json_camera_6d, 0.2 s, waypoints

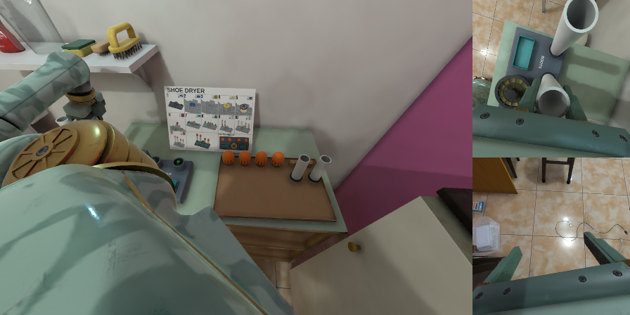R 95 1024 267, -4 97 22, -97 1 -23, 110. L -496 -102 579, -29 62 73, 1 -76 65, 40. Base. Head 50 49. Camera 1392, 0 -66 -75
{"right": {"position": [0.095, 1.024, 0.267], "rotation": [0.223, 0.222, -0.949, -0.974, 0.009, -0.226], "gripper": 0.110}, "left": {"position": [-0.496, -0.102, 0.579], "rotation": [-0.956, -0.197, -0.216, 0.010, -0.760, 0.650], "gripper": 0.040}, "base": [0.000, 0.000, 0.000], "head": [0.867, 0.851]}

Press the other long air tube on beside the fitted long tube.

{"right": {"position": [0.095, 1.024, 0.267], "rotation": [0.223, 0.222, -0.949, -0.974, 0.009, -0.227], "gripper": 0.110}, "left": {"position": [-0.496, -0.101, 0.583], "rotation": [-0.956, -0.198, -0.215, 0.008, -0.754, 0.657], "gripper": 0.029}, "base": [0.000, 0.000, 0.000], "head": [0.867, 0.851]}
